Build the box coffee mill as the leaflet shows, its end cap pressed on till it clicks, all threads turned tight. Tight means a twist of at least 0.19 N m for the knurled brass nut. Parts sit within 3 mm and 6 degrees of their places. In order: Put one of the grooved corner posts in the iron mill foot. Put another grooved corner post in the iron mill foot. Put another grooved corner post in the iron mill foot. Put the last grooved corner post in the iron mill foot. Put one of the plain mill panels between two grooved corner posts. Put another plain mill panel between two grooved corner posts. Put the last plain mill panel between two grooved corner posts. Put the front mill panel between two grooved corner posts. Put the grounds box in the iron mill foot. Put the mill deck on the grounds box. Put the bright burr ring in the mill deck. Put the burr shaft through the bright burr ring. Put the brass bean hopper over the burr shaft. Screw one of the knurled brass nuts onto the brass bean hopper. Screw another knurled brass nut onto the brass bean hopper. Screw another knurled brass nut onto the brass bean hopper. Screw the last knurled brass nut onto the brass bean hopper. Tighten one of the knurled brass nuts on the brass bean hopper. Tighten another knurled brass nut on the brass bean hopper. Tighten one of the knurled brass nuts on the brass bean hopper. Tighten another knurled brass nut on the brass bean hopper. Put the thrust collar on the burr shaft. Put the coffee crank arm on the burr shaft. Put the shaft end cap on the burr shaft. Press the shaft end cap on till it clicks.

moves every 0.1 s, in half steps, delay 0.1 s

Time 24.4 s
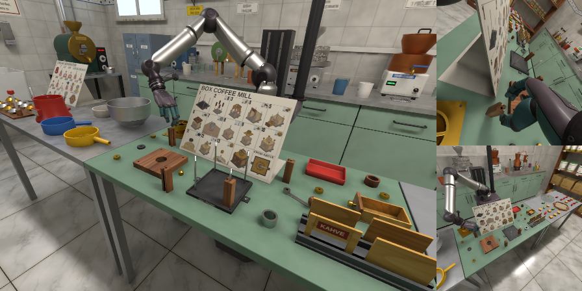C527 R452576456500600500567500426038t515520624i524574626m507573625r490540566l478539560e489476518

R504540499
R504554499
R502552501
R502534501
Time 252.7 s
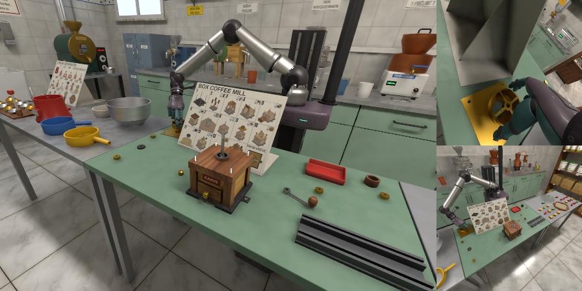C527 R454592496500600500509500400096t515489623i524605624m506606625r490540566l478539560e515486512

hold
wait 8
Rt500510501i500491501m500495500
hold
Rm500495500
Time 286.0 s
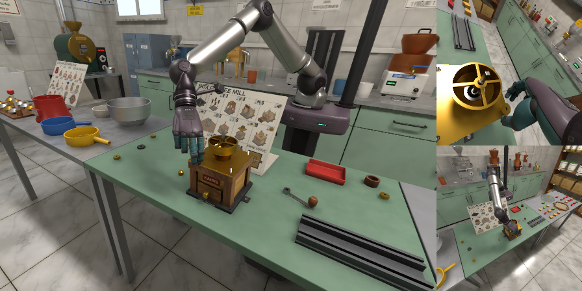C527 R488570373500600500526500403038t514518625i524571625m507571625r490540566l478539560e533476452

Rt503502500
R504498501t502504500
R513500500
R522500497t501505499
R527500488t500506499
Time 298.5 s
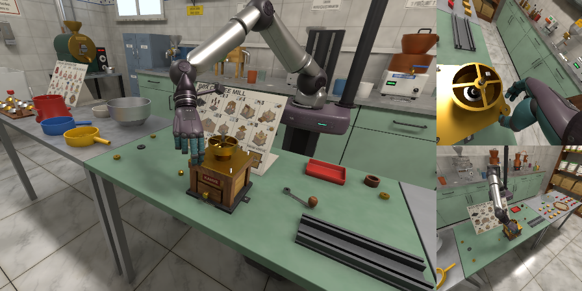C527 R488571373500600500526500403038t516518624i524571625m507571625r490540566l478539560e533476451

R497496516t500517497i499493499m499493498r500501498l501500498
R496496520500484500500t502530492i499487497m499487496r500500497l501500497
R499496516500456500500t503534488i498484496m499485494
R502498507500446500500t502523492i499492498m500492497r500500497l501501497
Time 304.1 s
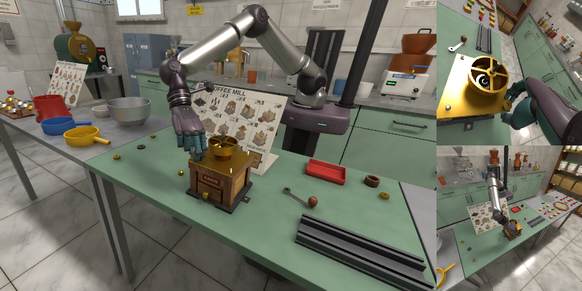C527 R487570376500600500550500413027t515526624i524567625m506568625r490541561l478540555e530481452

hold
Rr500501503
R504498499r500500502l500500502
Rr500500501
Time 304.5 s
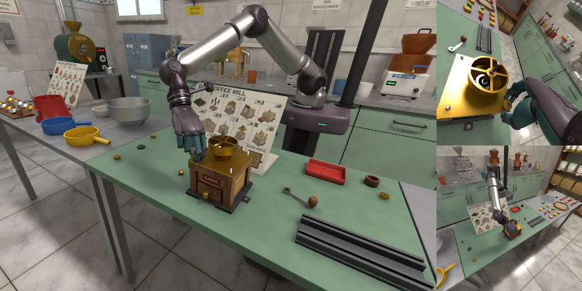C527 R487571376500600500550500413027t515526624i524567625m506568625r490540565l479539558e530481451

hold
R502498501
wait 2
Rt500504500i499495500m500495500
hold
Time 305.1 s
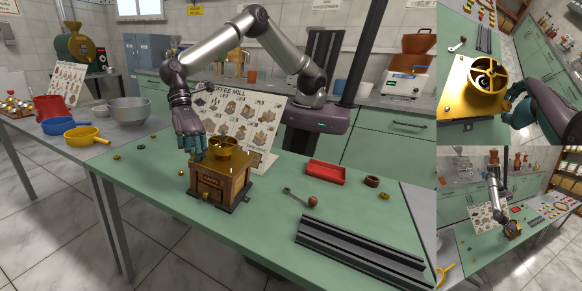C527 R487571376500600500550500413026t515526624i524567626m506567625r490540566l479539559e530481451

Ri500494500m500495500
Rt500501501i500499500m500499500
Rt501510498i499494498m500495498r500500499l500501499
Rt502522493i498489496m500490496r500500497l501501498
Rt504530487i498484494m499486493l501500497
Rr500500497l501501497
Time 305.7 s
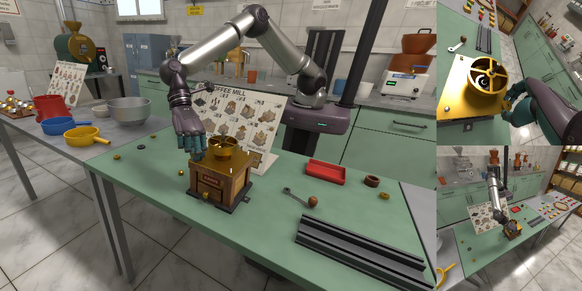C527 R487571376500600500550500413018t514530624i524563625m506563625r490540564l479539558e530481451

Rt504529488i497483494m499485493r500500497
Rr500500497l500500498
Rr500500497l500500498
R502498501m500486494r500500497l500500498
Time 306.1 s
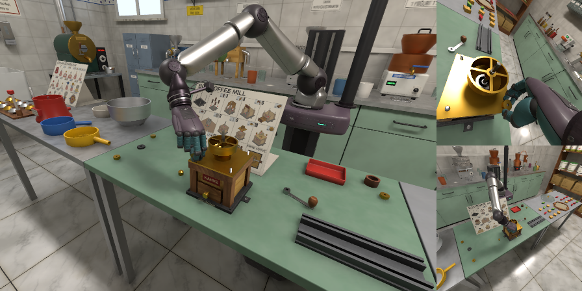C527 R487571376500600500550500413016t514531624i524562625m505561624r490540561l479540555e530481451

R502498501500514500500
R502498501500540500500t505529488r500501498l500501498
R502498501500566500500
R502498501500578500500t506526490i497485495m500489496r500501498l500501498
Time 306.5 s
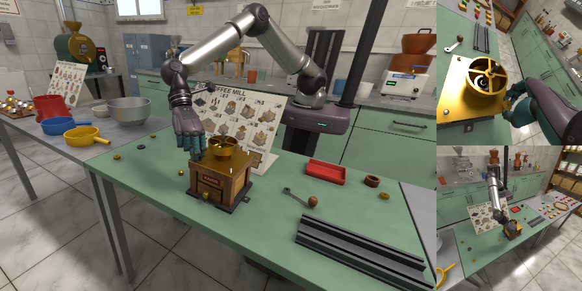C527 R487571376500600500538500407015t513531624i524562625m505561624r490540558l479540553e532477453

R502498501500582500500t507522492i497487495m500491496r500501498
R502498501500582500500t509525490i497486495m500489495l500501499
R500500500500584500500t509528489i497485495m500487494r499501499
R499500502500582500500t510530488m500486494r499502499
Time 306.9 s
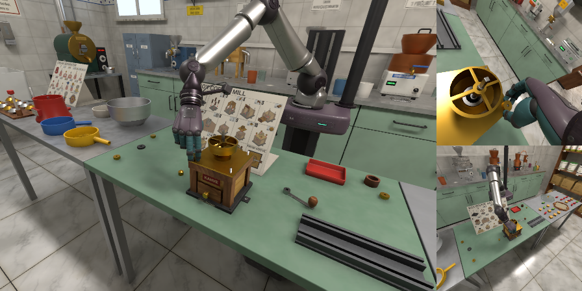C527 R487571376501600500490500401016t511531624i524561625m506562625r490541556l478542551e541468452

R499498502501562503500
R499498502501524503500
R499498502499496502500t512530487i497486494
hold
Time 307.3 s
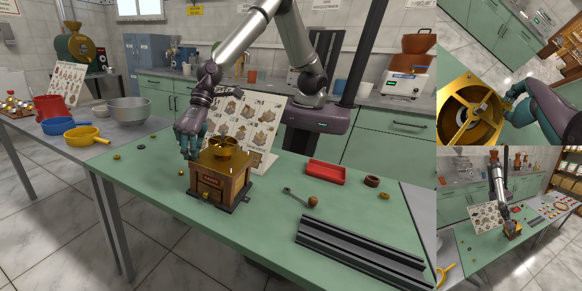C527 R488571376500600500460500408015t510531624i524560625m507562625r490543556l478542551e546464449

R499498502500494500500t513530487
hold
hold
Rt513530487m498485493
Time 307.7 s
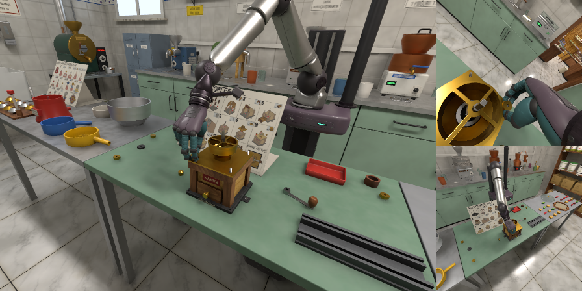C527 R487571376500600500464500407015t511531624i525560625m507562625r490543556l478542551e545465450

Rt507516495i498493497m499492497
Rt499500500i500499500m501500500
Rt500498500i500502500m501502500
Rt500496500i500504500m501504500
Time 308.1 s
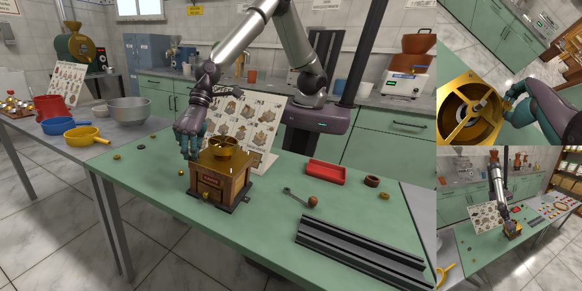C527 R487571376500600500464500407019t510529624i525561625m507563625r490543556l478542551e545465450

Rt502491500i501511500m500510500r500499502l500499501
Rt504490500i500513500m500510500r501497503l501497503
Rt503494500i499509500m499507500r500498506l500499504
Ri498503500m499502500r500499504l500499503
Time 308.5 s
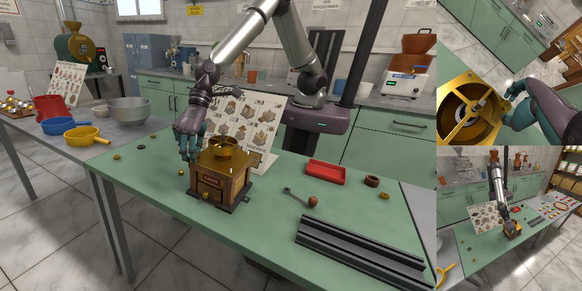C527 R487571376500600500464500407039t514520624i525574625m507573625r490540559l478540553e545465450

Rt501501500r500500503l500501504
Ri499499500r500500502l501499505
Rr500500502l501499504
Rr500500502
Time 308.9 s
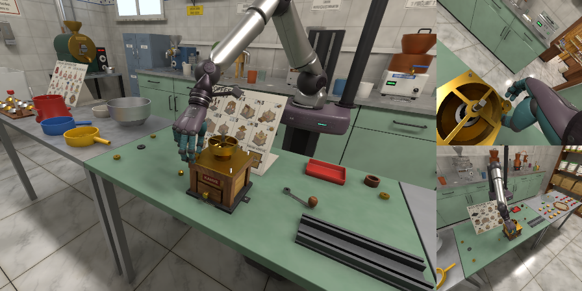C527 R487571376500600500464500407038t514521624i524573625m506573625r490540563l479539559e545464450

Rr500500502
Rr500500502
Rr500500502
hold
Rr500500501
hold
R501498503
R501498504
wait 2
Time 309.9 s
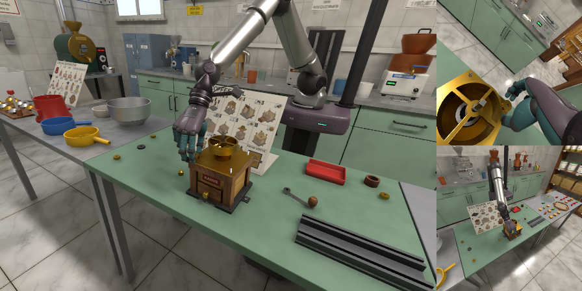C527 R487571376500600500464500407038t514521624i524573625m506573625r490540566l479539559e545464450

hold
R500476500
R500452500
R502436501
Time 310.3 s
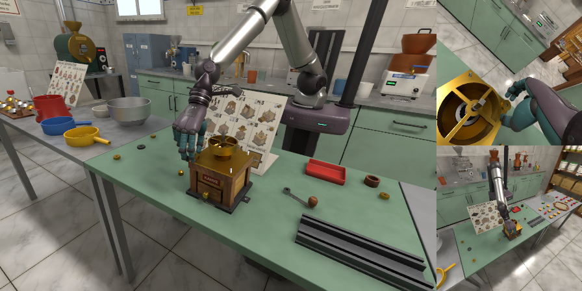C527 R487567376500600500464500407038t514521624i524573625m506573625r490540566l479539559e547463450

R504438501
R502458501
hold
hold
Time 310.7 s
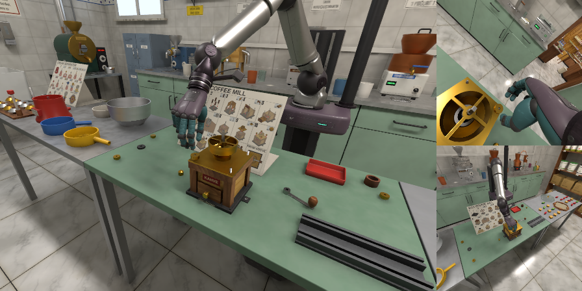C527 R487559376500600500464500407038t514521624i524573625m506573625r490540566l479539559e551460451

hold
R508474501500512500500
R521446498500524500500t501504500i500498500m500497499r500500499
R556422490500538500500t501499500i500501500m500499500r500500501
R588420486500548500500t501504500i500498500m500497500r500500499
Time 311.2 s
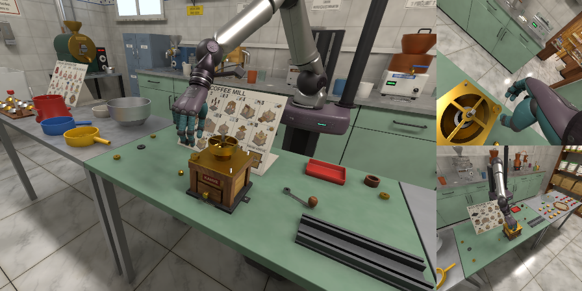C527 R489554376500600500456500410035t515522624i524572625m506572625r490540565l479539559e559455449

R612436483500552500500t500499500i501500500m500501500r500500501
R623456485500550500500i500499500m500501500e635460493
R622478486502544501500e613472502
R616496491502540501500
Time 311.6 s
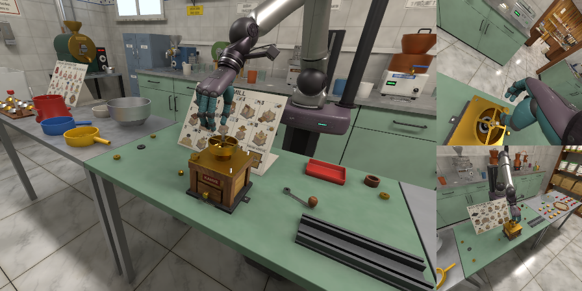C527 R508544373501600499432500427035t515522624i524572625m506572625r490540566l479539559e583447447

R611508494502538501500
R613518496500538500500
R616522497500536500500
R623530497500536500500
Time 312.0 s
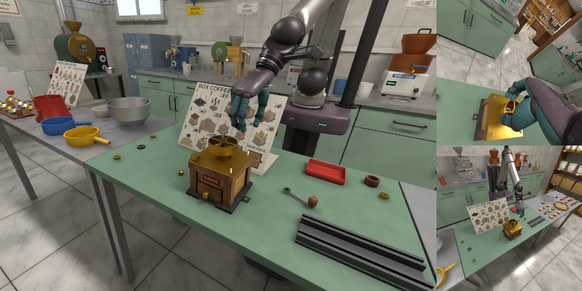C527 R528546371500600500417500445036t515521624i524572625m506572625r490540566l479539559e598446447

R632538500500536500500
R640546503500536500500
R644552504500536500500
R643556506500536500500
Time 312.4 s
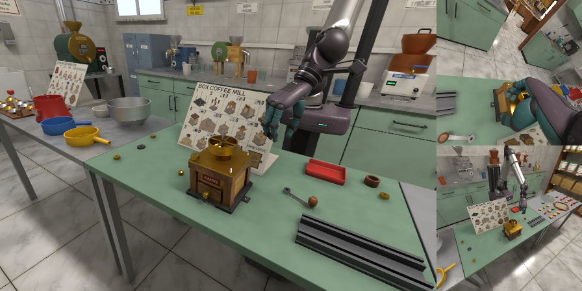C527 R551553371500600500407500464036t515521624i524572625m506572625r490540566l479539559e611447445

R642558510500532500500
R641560512500528500500
R639560513501524498500
R638562515501524498500
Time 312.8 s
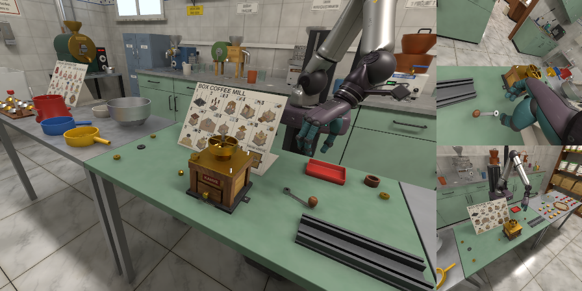C527 R576563372499600500402499482036t515521624i524572625m506572625r490540566l479539559e624452441

R637560517501520498500
R639560517501516498500
R641558518501514498500
R641558518501514498500
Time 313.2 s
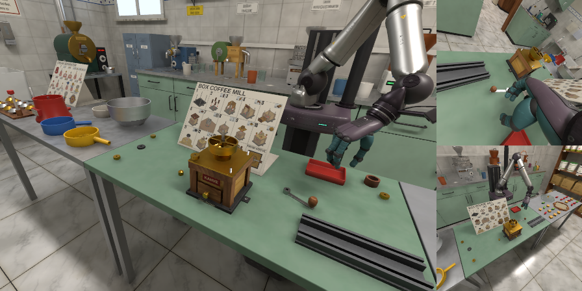C527 R600574374500600500400500494036t515521624i524572625m506572625r490540566l479539559e637458438

R641554518500512500500
R639552517
R635550518501504498500
R618552517501502498500
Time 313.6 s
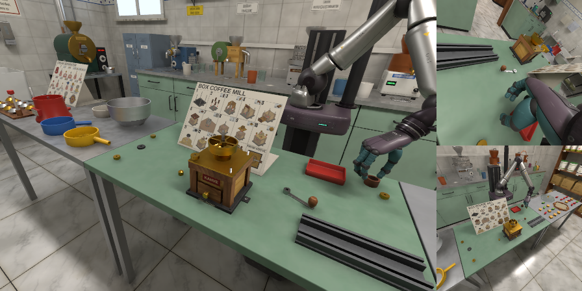C527 R625583377499600500400499500036t515521624i524572625m506572625r490540566l479539559e649466438

R582554512
R546550506
R516532501
hold
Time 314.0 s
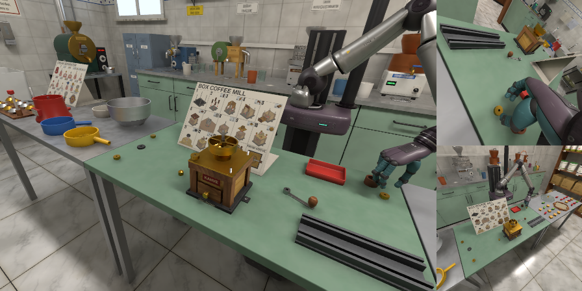C527 R639593378499600500400499501036t515521624i524572625m506572625r490540566l479539559e656473436

hold
hold
R499498502
Re496498494
hold
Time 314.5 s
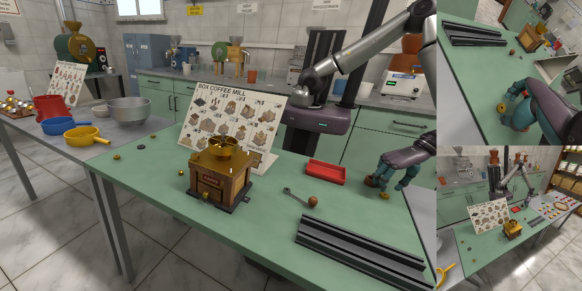C527 R639593378500600500400500501036t515521624i524572625m506572625r490540566l479539559e656473436

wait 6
R497500501
R496500501
hold
R497498501
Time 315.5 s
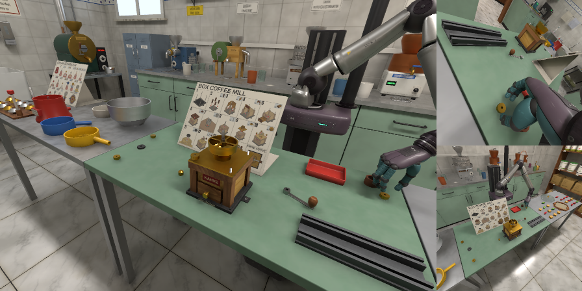C527 R639593378500600500400500501036t515521624i524572625m506572625r490540566l479539559e655473435

hold
hold
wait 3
R499514502
R499530504
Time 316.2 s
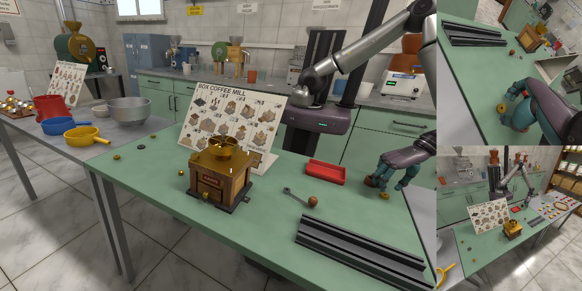C527 R639594378500600500400500501036t515521624i524572625m506572625r490540566l479539559e655473435

R499538504
R499534502
R499526502
R499518502
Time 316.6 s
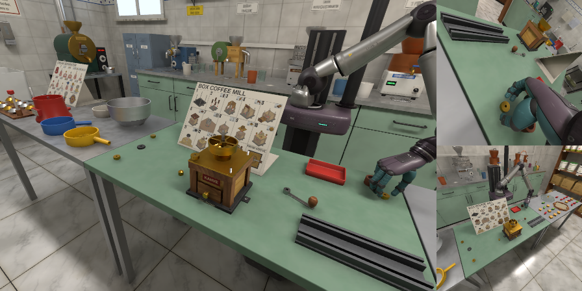C527 R639600378500600500400500501036t515521624i524572625m506572625r490540566l479539559e658477433

hold
hold
hold
Rt500504500i500496500m500495500
hold
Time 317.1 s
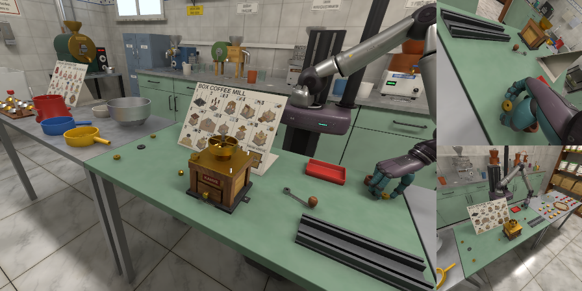C527 R639601379500600500400500501035t515522624i524571625m506572625r490540566l479539559e658478432

R497500501i500496500
Rt500503500i500496500m500495500
Rt500503500i500496500m500495500
Ri500496500m500495500
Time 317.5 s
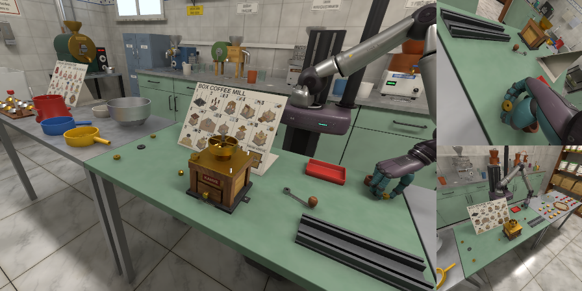C527 R639601378500600500400500501024t515526624i524566625m506565625r490540566l479539559e658478432

R499498502t500503500i500495500m500495500
Rt500503500i500495500m500498500
Rt500499500i500495500m500501500
Rt500502499i500499499m500498499
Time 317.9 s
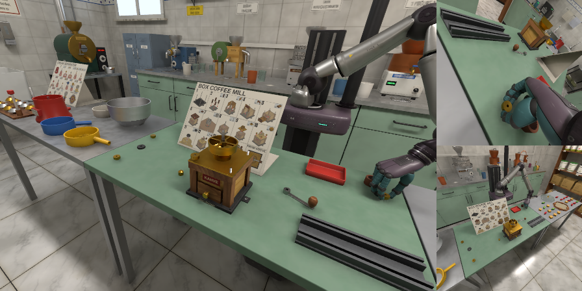C527 R639601379500600500400500501020t515527624i524562626m506562626r490540566l479539559e658478432

Rt500507499i499498499m500496499r500500498l500500499
Rm500496499r500500497l501500497
Rt500506499i500499500
Rt500506499i500498500r500500497
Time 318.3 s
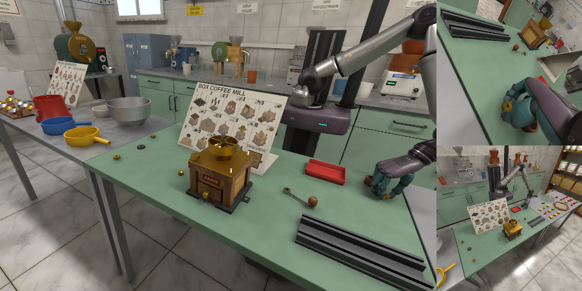C527 R639601379500600500400500501019t515528624i524562625m506562625r490540564l479539557e658478432

Ri500497499r500500497l500500498
Rl500500498
Rr500500497l500500498
Rl500501498
Rt500507498r500501498l501499500
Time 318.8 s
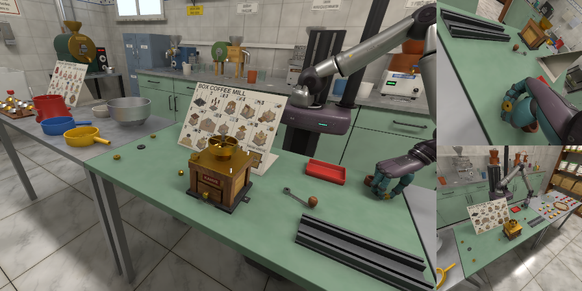C527 R639601379500600500400500501019t515528624i524562625m506562625r490540560l479539554e658478432

Rl501499500
hold
Rm500496498
hold
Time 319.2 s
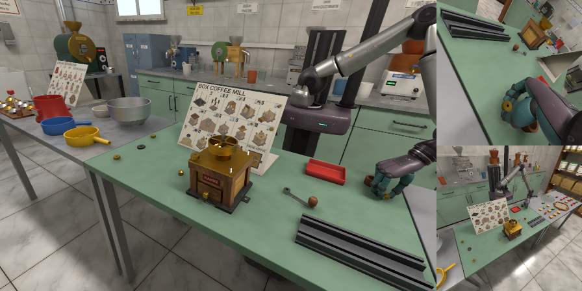C527 R639601379500600500400500501019t515528624i524562625m506562625r490541559l479538554e658478432

hold
hold
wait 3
R499482502
R497466501500502500500
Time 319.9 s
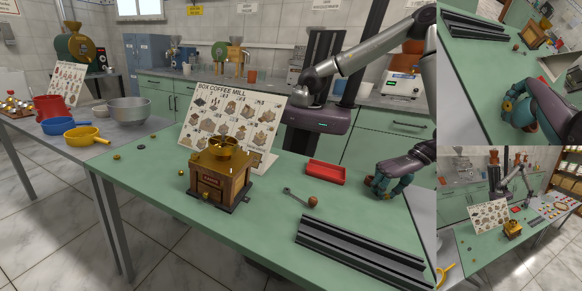C527 R639601379500600500400500501019t515528624i524562625m506561625r490541559l479538554e658478432

R491450501
R478448503500506500500
R452442506500510500500
R422436507500514500500
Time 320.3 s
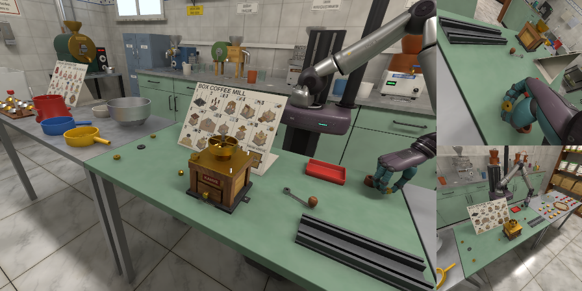C527 R637593379500600500400500503019t515528624i524562625m506561625r490541559l479538554e654471435

R393434508500516500500
R373434510500518500500
R364438511500520500500
R360442512500520500500
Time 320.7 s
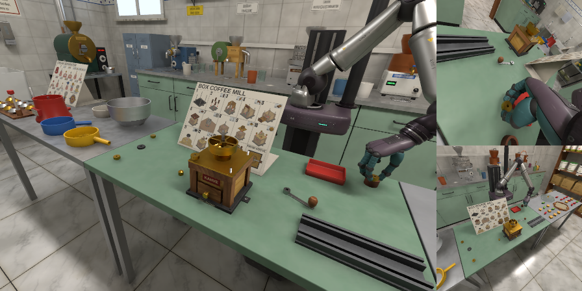C527 R619582380500600500401500513019t515528624i524562625m506561625r490541559l479538554e643462437

R360446512502520501500
R357448513502520501500
R357450513502520501500
R355452513499520502500
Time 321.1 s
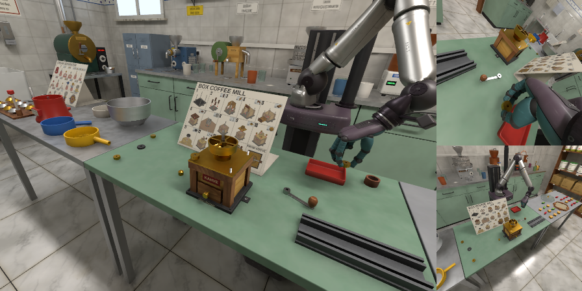C527 R594573382501600501403500525019t515528624i524562625m506561625r490541559l479538554e632456437

R355454513499520502500
R353454512499520502500
R353456512500520500500
R353458514500520500500
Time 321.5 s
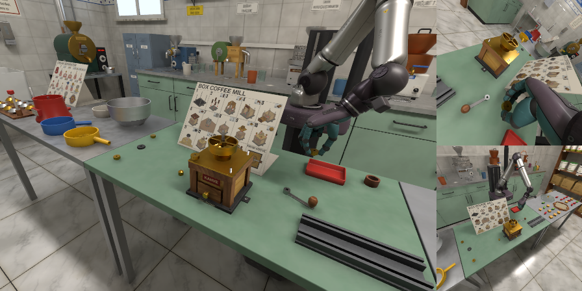C527 R569565384501600501407500536019t515528624i524562625m506561625r490541559l479538554e623454435

R353462514500520500500
R353466514499520502500
R357478513499520502500
R366492512499518502500
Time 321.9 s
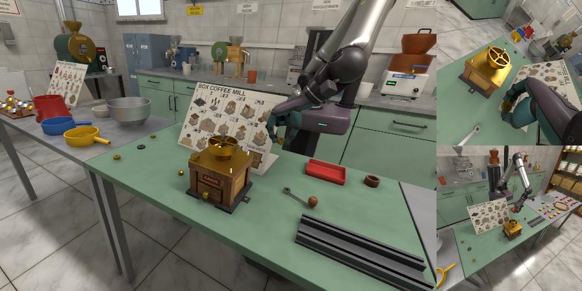C527 R543558386501600501412500547019t515528624i524562625m506561625r490541559l479538554e614455428

R403518509500514500500
R443536507500508500500
R477534505499504502500
R494518504499502502500
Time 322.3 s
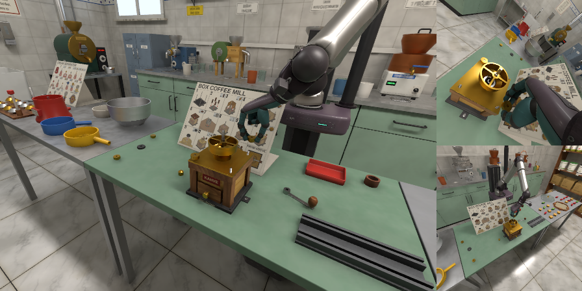C527 R527562387501600501416500554019t515528624i524562625m506561625r490541559l479538554e608460419

hold
hold
hold
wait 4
R500512500
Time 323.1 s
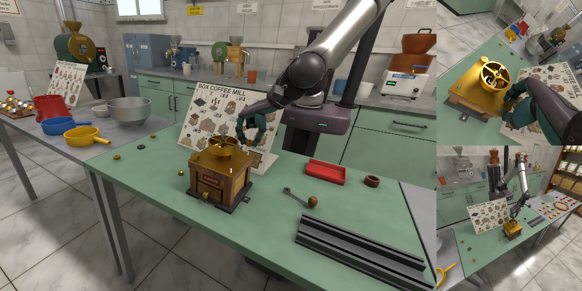C527 R527563387500600501416500555019t515528624i524562625m506561625r490541559l479538554e608460419

R501524498
R501530498
R500524500
hold
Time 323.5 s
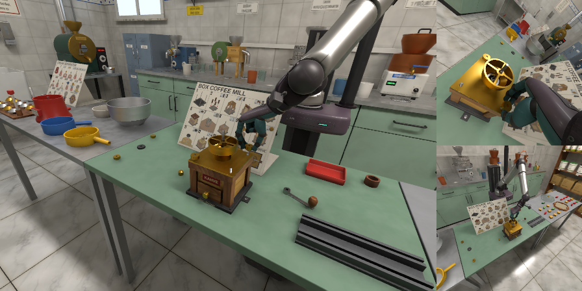C527 R527568386500600501416500555019t515528624i524562625m506561625r490541559l479538554e608462416

R501504504
hold
hold
hold
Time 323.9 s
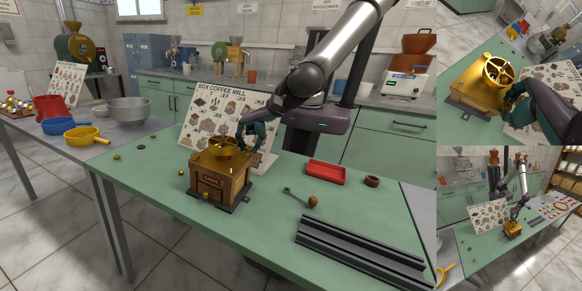C527 R527568387500600501416500555019t515528624i524562625m506562625r490541559l479538554e608463416

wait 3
R499500504
hold
hold
R499504502
R499510502501504498500
R501510503501528498500
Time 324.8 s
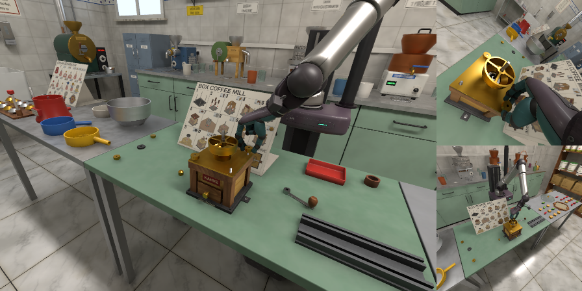C527 R527569387501600501416500555019t515528624i524562625m506561625r490541559l479538554e607463415

R501504503500556500500
R501500503500576500500
R501500503500580500500
R501500503501558498500
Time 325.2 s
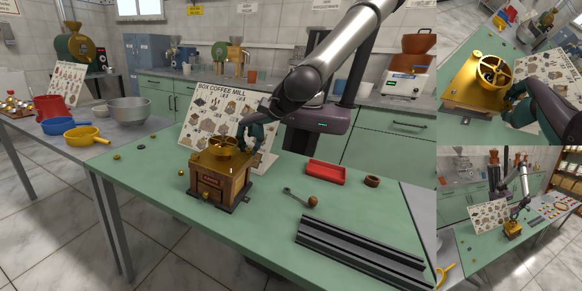C527 R527570387501600501438500579019t515528624i524562625m507562625r490541559l479538554e605469408

hold
hold
hold
hold
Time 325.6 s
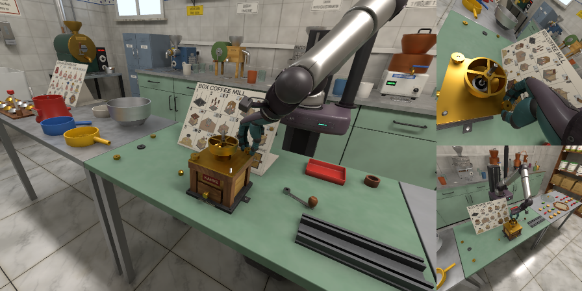C527 R527570387502600501455500589019t515529624i524562625m507562625r490541559l479538554e603471406

R496504513499500502500t500503499i500499499m500498499
R489508522497500503500t500499500i500499500m500499500
R472506529t500498500i500503500m500503500
R458500533t500498500i500506501m500506501
R461498538t501500499i500509500m500510500r500500502l500500501
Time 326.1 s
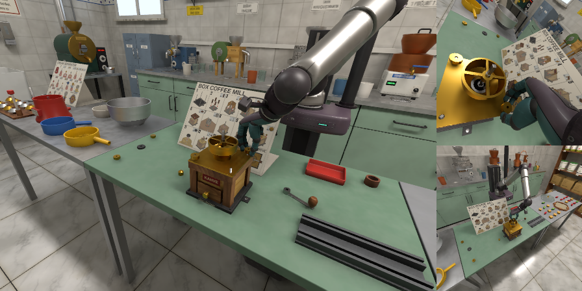C527 R525571389500600499455501589029t513518625i524563625m507562625r490541559l479538554e602471406

R475498540r500500503l500500503
R494500540t500512499m500505500r500500504
R509500537t496515498r499500503
R522500528502498501500t492514498l500500502e510486514
